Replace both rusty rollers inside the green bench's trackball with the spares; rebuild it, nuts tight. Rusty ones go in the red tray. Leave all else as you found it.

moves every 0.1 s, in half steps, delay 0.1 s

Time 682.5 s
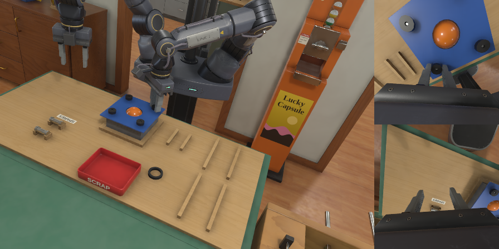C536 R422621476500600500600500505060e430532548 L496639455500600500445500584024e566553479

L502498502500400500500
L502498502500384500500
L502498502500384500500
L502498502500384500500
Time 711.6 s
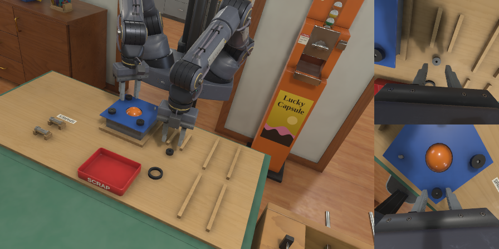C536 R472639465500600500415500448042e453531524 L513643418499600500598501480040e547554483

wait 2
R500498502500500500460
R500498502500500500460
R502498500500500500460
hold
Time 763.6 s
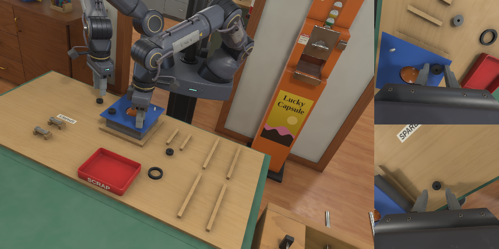C536 R444643475500600500438500578040e413551539 L486638431500600500484500401034e540558484

L504500502500618502500
L504498502500618500500
L502498502500616500500
L502498502500618500500
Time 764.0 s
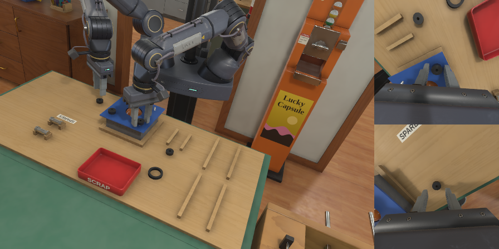C536 R444643475500600500438500578040e413551539 L486638431500600500413500450034e543559481

L502498502500616502500
L502498502500618502500
L502498500500610500466
L502500502500568500500
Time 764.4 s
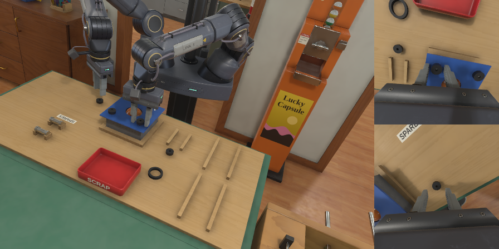C536 R444643475500600500438500578040e413551539 L486638431500600500407500537034e546562478

hold
L502498502
L502496502500500500500
hold
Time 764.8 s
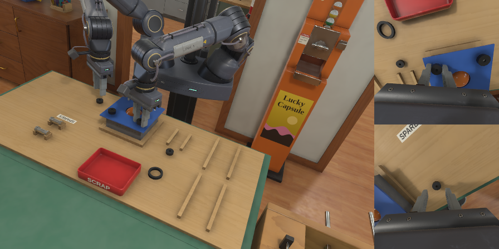C536 R444643475500600500438500578040e413551539 L486638431500600500422500563024e547563477

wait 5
L502494502
hold
hold
L502496502500450500500
L502496502500400500500
L502496502498386500500
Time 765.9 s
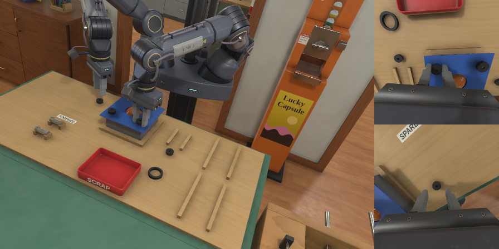C536 R444643475500600500438500578040e413551539 L486638431500600500409500541024e547562478

L504496502498384500500
L504496502500384500500
L504496502500382500500
L502496502500384500500
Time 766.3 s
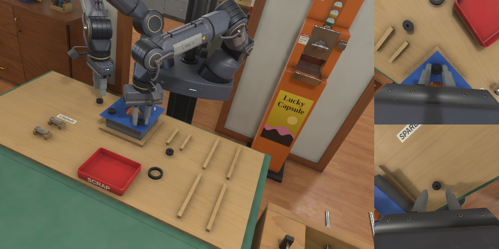C536 R444643475500600500438500578040e413551539 L486638431500600500411500455024e544560480

L502496502500382500500
L502496502500382500500
L502496502500384500500
L502496502500384500500
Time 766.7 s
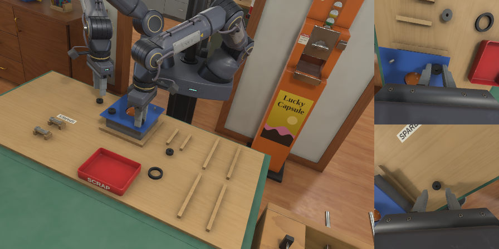C536 R444643475500600500438500578040e413551539 L486638431500600500479500402024e541558483

L504496502500380500500
L504496502500384500500
L502496502500384500500
L502496502500382500500
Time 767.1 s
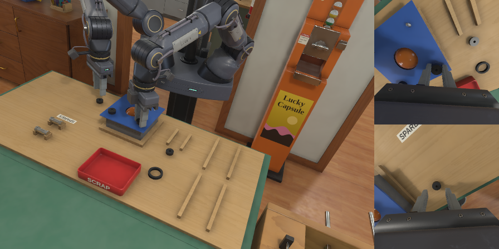C536 R444643475500600500438500578040e413551539 L486638431500600500563500423024e537556486

L502496502500382500500e473500517
L502496502500384500500
L502496502500380500500
L504496502500384500500
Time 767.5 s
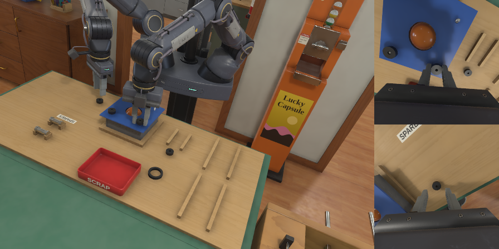C536 R444643475500600500438500578040e413551539 L486638431500600500600500502024e532555490

L504496502500384500500
L504496502500380500500
L502496502500382500500
L502496502500384500500
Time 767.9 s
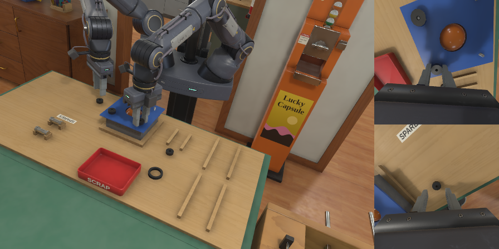C536 R444643475500600500438500578040e413551539 L486638431500600500562500579024e528556493

L502496502500382500500
L502496502500382500500
L502496502500382500500
L504496502500382500500
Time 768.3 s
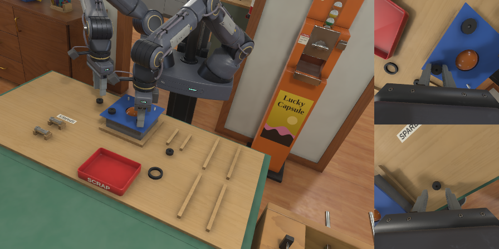C536 R444643475500600500438500578040e413551539 L486638431500600500477500597024e524557496

L504496502500390500510
L502496502500432500509
L502496502500476500500
hold
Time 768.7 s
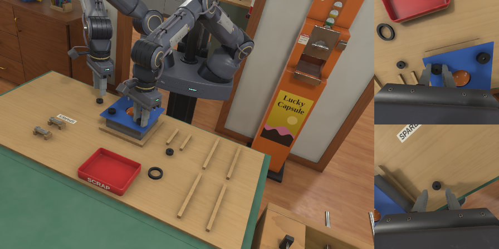C536 R444643475500600500438500578040e413551539 L486638431500600500424500565024e520558498

hold
hold
L504500500500506500500
L504500502500544500500
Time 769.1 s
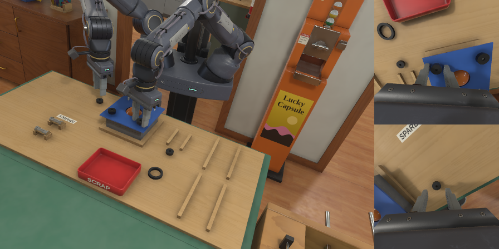C536 R444643475500600500438500578040e413551539 L486638431500600500424500565033e520558499

L502498502500582500500
L502498502500598500500
L504498502500602500500
L504498502500604500500
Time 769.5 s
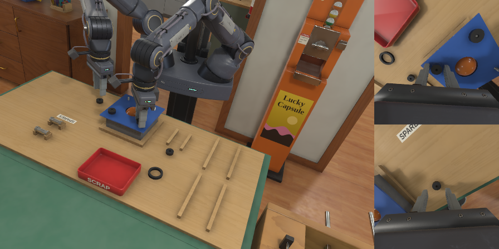C536 R444643475500600500438500578040e413551539 L486638431500600500475500597033e523557497

L502498500500604502500
L502498502500602502500e511500489
L502498502500596500467
L502498502500558500500
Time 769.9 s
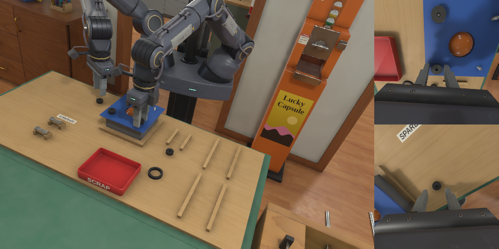C536 R444643475500600500438500578040e413551539 L486638431500600500550500587033e526556494

L504498502500522500500
L502498502
hold
hold
hold
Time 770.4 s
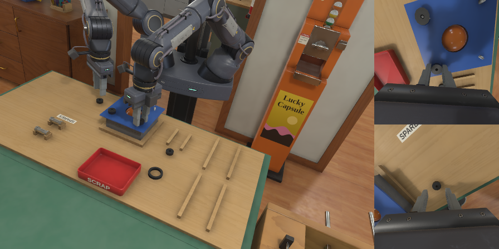C536 R444643475500600500438500578040e413551539 L486638431500600500565500576024e527556494

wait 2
L502498502500456500500
L502496502500412500500
L502496502500396500500
L502498502500396500500
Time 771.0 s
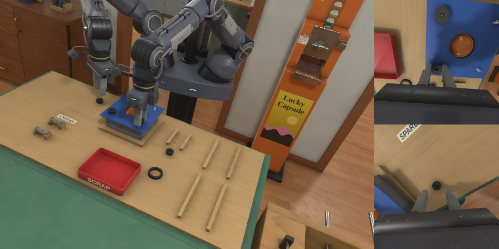C536 R444643475500600500438500578040e413551539 L486637431500600500527500596024e526556495

L502500502500398500500
L502498502500396500500
L502498502498396500500
L502498502498404500500
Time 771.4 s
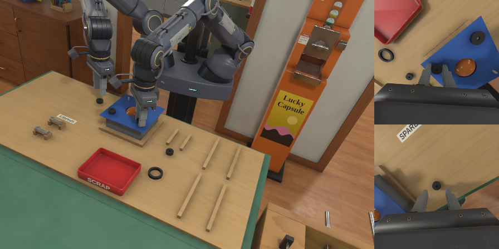C536 R444643475500600500438500578040e413551539 L486637431500600500452500588024e522557497

L502492502500440500500
L502488500500480500500
L504490500
hold
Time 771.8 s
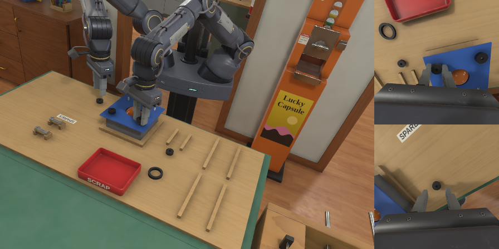C536 R444643475500600500438500578040e413551539 L486636431500600500423500564024e520558499

hold
hold
L502498502
hold
L502500502
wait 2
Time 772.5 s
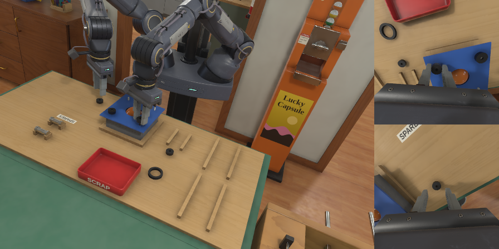C536 R444643475500600500438500578040e413551539 L486636431500600500424500565024e520558499

hold
R504484500500506500500 L502490502
R504470498500516500500 L504482502500502500500
R508464490498544500500 L510478499500512500500
R511466485500572500500e518484491 L516480495500526500500
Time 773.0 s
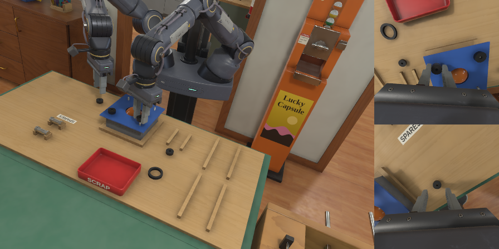C536 R444640475500600500443500582040e414549540 L486634431500600500424500565024e521557499

R513472479500590500500e519486485 L533484490500556500500
R515480479500596500500e521488481 L549488484500584500500
R515486477500598500500 L557492481500598502500
R513490479500596500500 L555496483500600502500
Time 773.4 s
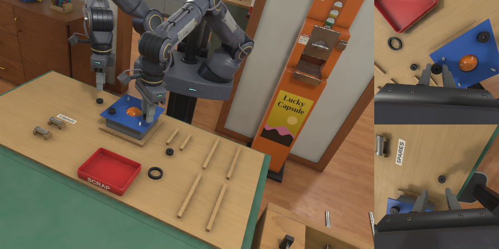C536 R446634471500600500503500600040e418545537 L492631428501600500457500590024e526554497

R513490479500598500500 L557498483500604500500
R513492479500596500500 L555500481500602500500
R515494479500596500500 L555500481500602500500
R515496479500598500500e517498475 L557502481500602500500
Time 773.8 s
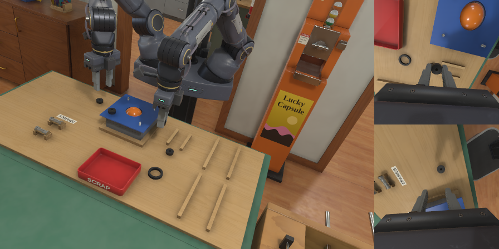C536 R449632465500600500569500572040e424543533 L504631424500600500532500595024e536550492

R513496479500596500500e517500477 L555506483500600500500
R513496479500596500500e521498477 L555514483500602500500
R513498479500596502500e523498477 L555526483500600500500
R513498479500596500500e523498475 L553540483500596500500
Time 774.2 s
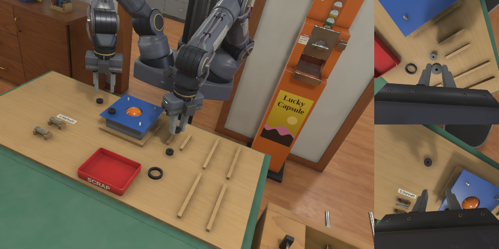C536 R452632460500600500600500506040e429542528 L516633419500600500589500545024e547549487

R515498479500598500500e523498477 L545562484500582500500
R515498479500598500500 L533576490498562500500
R513500479500598500500 L518570495498536500500
R511498479498598500500 L506552500
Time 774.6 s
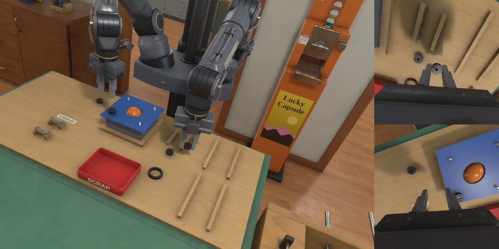C536 R454632455500600501578500437040e434541523 L526646415500600500599500485024e554553481

R513498479498596500500 L502532502500502500500
R513498479500596500500 L500512502500500500516
R513498479500598500500e525504475 L502504502
R513498479500598500500e523506477
